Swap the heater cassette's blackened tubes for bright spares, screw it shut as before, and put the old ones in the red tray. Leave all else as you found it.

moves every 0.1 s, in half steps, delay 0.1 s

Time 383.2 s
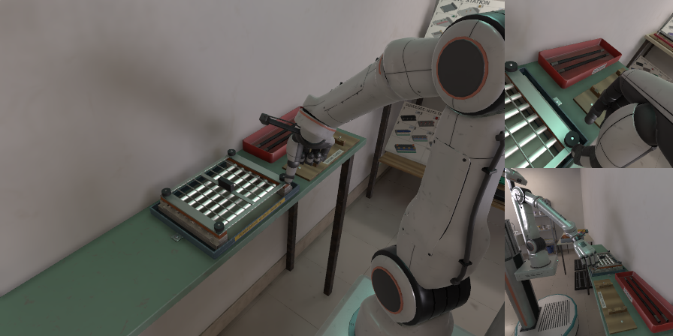C536 R525660471480598506529500596023t522535676i522598678m509562605r486557594l470555584e563540354

R467498513
R457498514
R454500515t508505500
R464500509t510510500
R493498480t507511499
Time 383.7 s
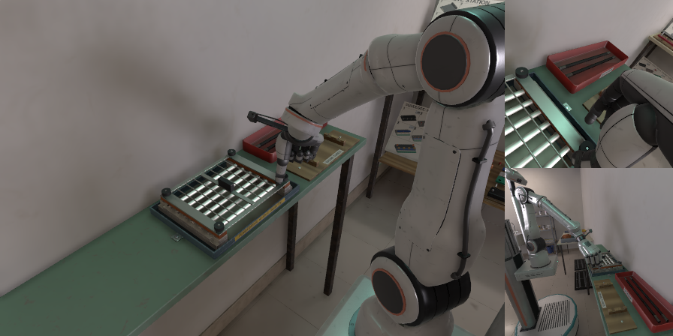C536 R516660474481598506528500596029t521530677i522598678m509562605r486557594l470555584e560540359

R525498454t502505499
R550496474t498500500
R556498512t497498500
R526502527
R489502519t499499500
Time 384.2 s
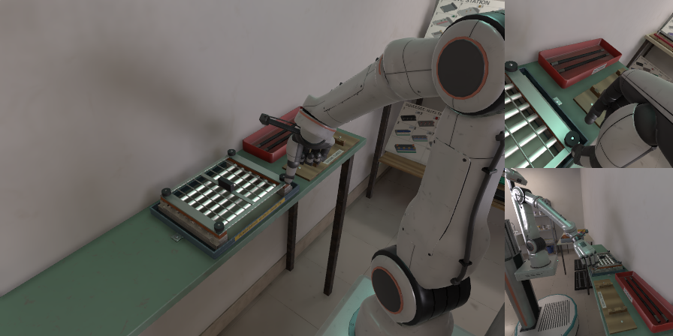C536 R525660471480598506529500596023t522535676i522598678m509562605r486557594l470555584e563540354

R467498513
R458498512
R455500513t508505500
R464500509t510510500
R493498480t507511499
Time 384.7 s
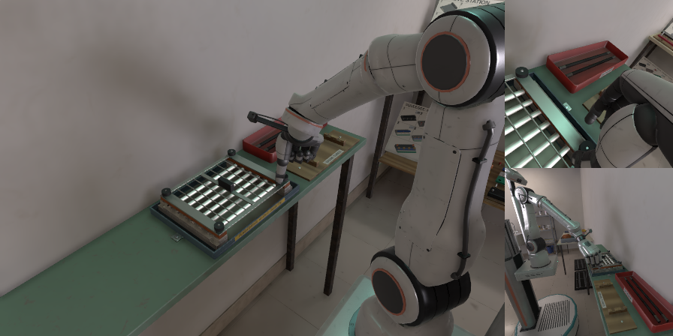C536 R516660474481598506528500596029t520529677i522598678m509562605r486557594l470555584e560540359

R525498454t502505499
R549496476t499500500
R555498514t497498500
R527502525
R490502517
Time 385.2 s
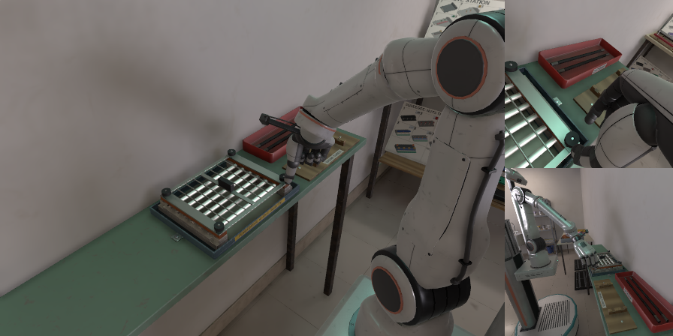C536 R525660471480598506529500596024t522535677i522598678m509562605r486557594l470555584e563540354

R465498512
R455498513
R454500515t508504500
R467500509t510510500
R495498481t506511499
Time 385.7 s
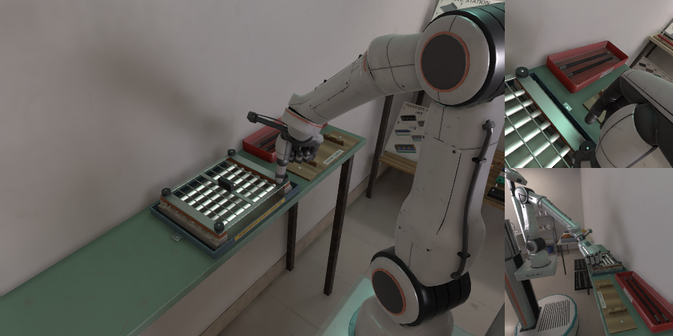C536 R516660474481598506528500596029t521530677i522598678m509562605r486557594l470555584e560540360

R525498454t502505500
R547496475t499500500
R555498514t498498500
R526500527t498498500
R492502518t498499500
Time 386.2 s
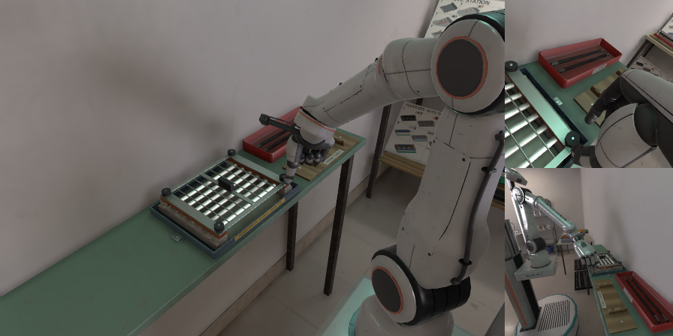C536 R525660471480598506529500596024t522535677i522598678m509562605r486557594l470555584e563540354

R465498512
R455498513t504502500
R455500513t508505500
R467500509t510510499
R495498481t506511499
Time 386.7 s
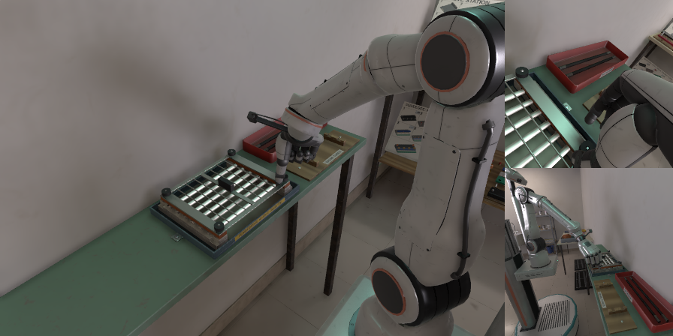C536 R516660474481598506528500596029t521530677i522598678m509562605r486557594l470555584e560540359

R522498455
R547498475t499500500
R556500512t498498500
R527500525t497497500
R492500518
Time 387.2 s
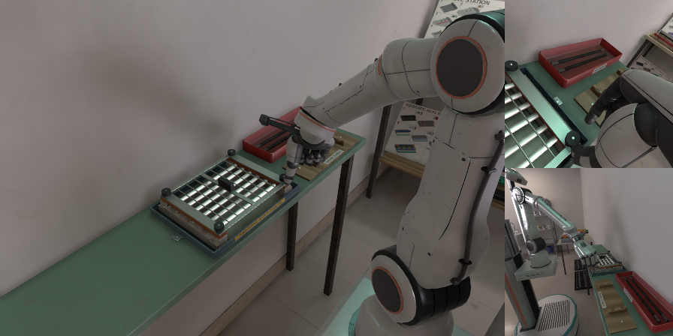C536 R525660471480598506529500596024t522535676i522598678m509562605r486557594l470555584e563540354

R464498514
R457498514
R455500513t508505500
R467500509t510511500
R495498481t507512499
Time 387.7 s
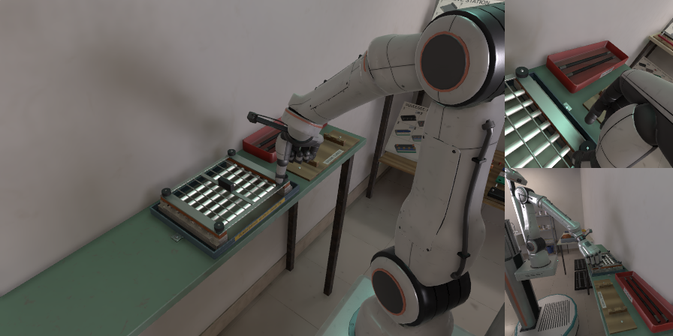C536 R516660474481598506528500596029t520529677i522598678m509562605r486557594l470555584e560540360

R518498453t502505500
R520498458t499499500
R507500483t497497500
hold
hold
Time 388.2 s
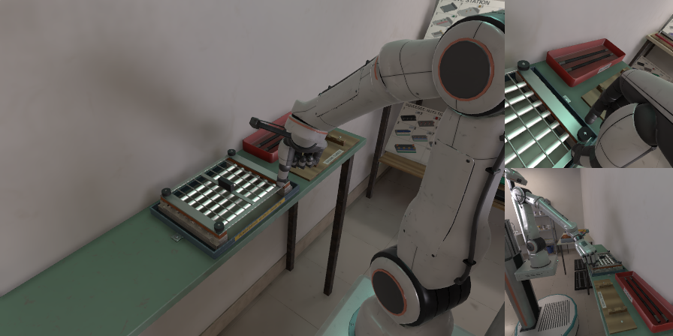C536 R518660467480598507529499596023t522535676i522598678m509562605r486557594l470555584e563540354

R529498514
R550498529
R530498527
R493498517
R465498512
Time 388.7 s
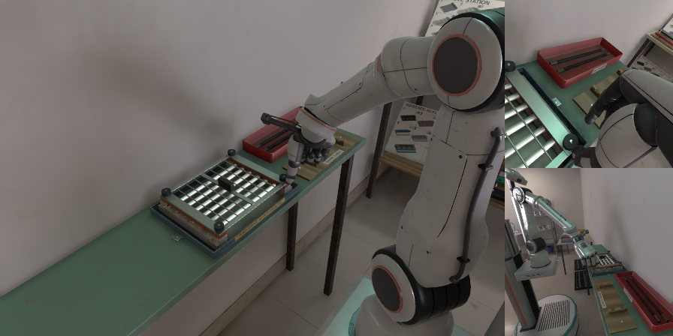C536 R524660472480598505528500596025t519533676i522598678m509562605r486557594l470555584e562540355

R455498513
R457498514t508506500
R467498509t509511500
R496500479t506511499
R525498454t502505500
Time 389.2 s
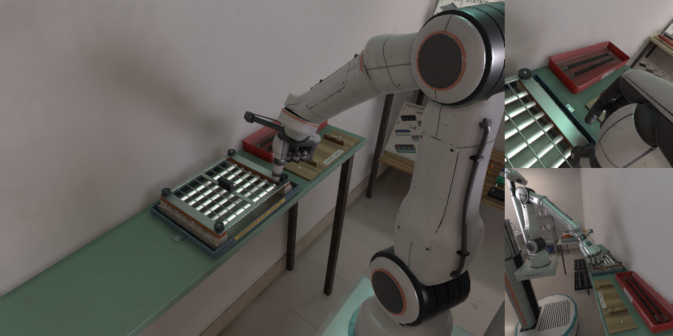C536 R515660474481598506528500596024t523535677i522598678m509562605r486557594l470555584e560540360

R547496475t499499500
R555498514t497497500
R527502525
R492502518
R467498513
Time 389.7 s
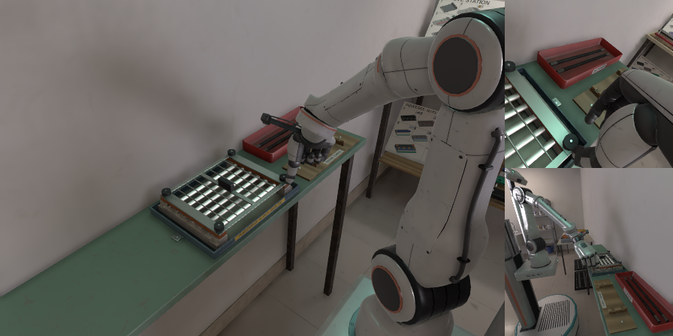C536 R524660472480598506528500596025t520533676i522598678m509562605r486557594l470555584e562540355

R457498514t504502500
R455500513t508506500
R465500508t510511500
R494498478t507512499
R525498454t502505499
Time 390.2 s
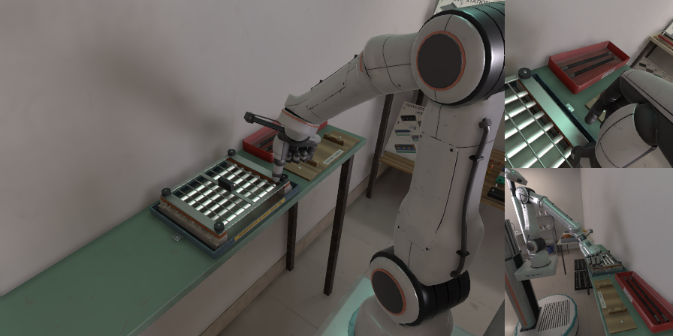C536 R515660474481598506528500596024t523535677i522598678m509562605r486557594l470555584e560540360

R549498476t499499500
R555498514t497497500
R527500525
R490500517t498500500
R464500514
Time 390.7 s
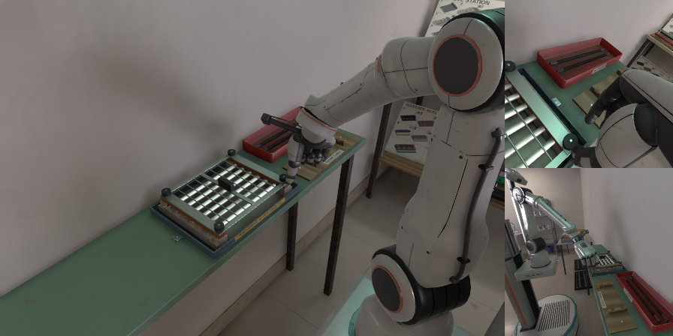C536 R524660472480598506528500596025t520534676i522598678m509562605r486557594l470555584e562540355

R457500514
R457500514t508505500
R465498508t510510500
R493500480t508512499
R524498456t503506499
